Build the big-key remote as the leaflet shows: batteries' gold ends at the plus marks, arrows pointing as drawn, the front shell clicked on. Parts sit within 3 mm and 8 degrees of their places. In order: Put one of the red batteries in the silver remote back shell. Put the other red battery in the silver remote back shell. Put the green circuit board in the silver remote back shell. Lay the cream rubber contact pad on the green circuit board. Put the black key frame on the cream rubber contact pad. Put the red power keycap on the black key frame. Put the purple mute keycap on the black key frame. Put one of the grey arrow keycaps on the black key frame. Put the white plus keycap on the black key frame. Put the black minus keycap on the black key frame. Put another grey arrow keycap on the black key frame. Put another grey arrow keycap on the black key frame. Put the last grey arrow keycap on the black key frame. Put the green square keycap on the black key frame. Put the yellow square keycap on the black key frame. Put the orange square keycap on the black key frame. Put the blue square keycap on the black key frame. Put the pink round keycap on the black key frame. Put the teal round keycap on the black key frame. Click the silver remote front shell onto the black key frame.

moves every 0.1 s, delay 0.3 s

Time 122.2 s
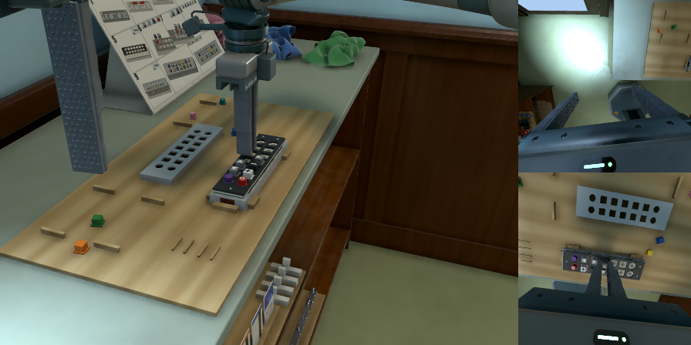C530 R496600444501600500534499594012e553535507 L467545314500600500519500598128e498499238

R501499500
hold
hold
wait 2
R501499501
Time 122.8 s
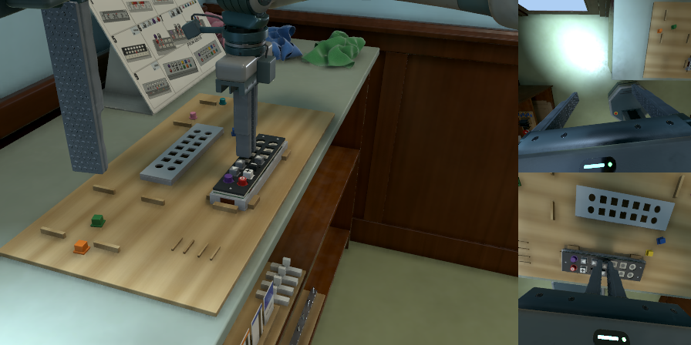C530 R496601444500600500534500594012e553536507 L467545314500600500519500598128e498499238

Re501497501
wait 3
R502500499
R502501499
R502502499500500501500
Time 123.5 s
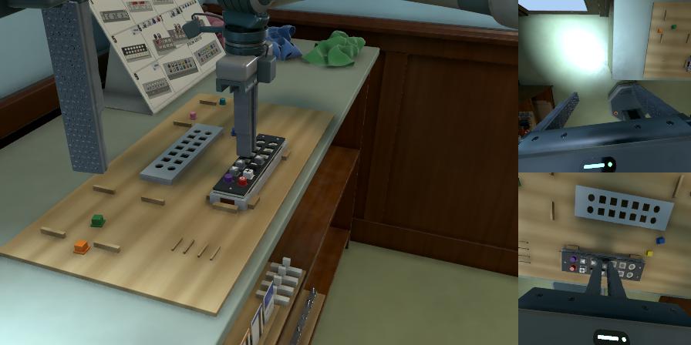C530 R496601445500600500534500594012e553536507 L467545314500600500519500598128e498499238

R501503499
R500503499
R500502498
R500502498
R500502499
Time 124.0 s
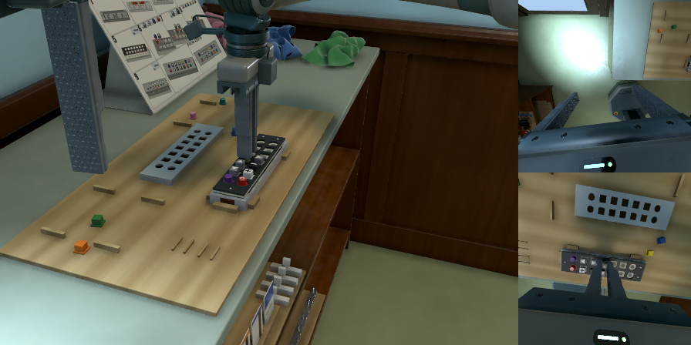C530 R496602445500600500534500594012e553536507 L467545314500600500519500598128e498499238

R500503500
R501503501
hold
hold
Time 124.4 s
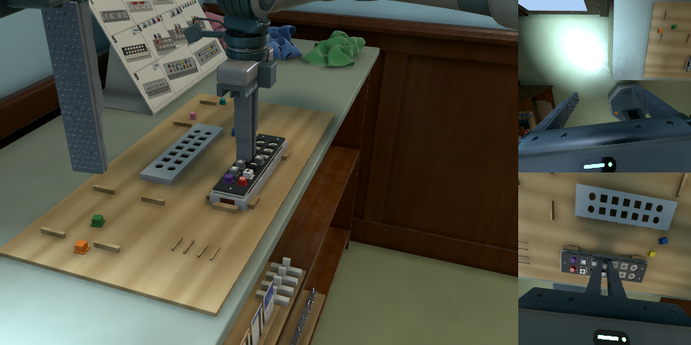C530 R496603444500600500534500594012e553537507 L467545314500600500519500598128e498499238

R501500500
hold
hold
hold
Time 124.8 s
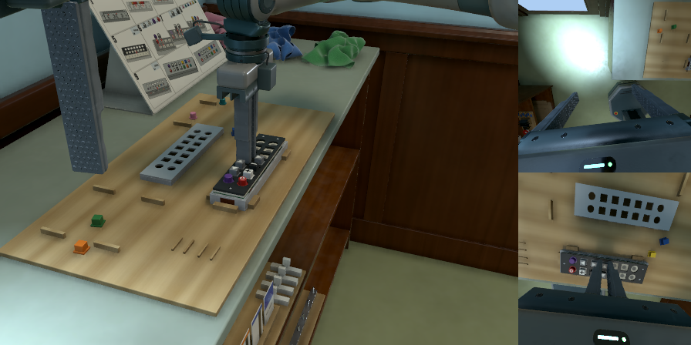C530 R496604444500600500534500594012e553537507 L467545314500600500519500598128e498499238

R501499500500501500514
R501499500500501500503
hold
R501494499
R501488500
R501480501
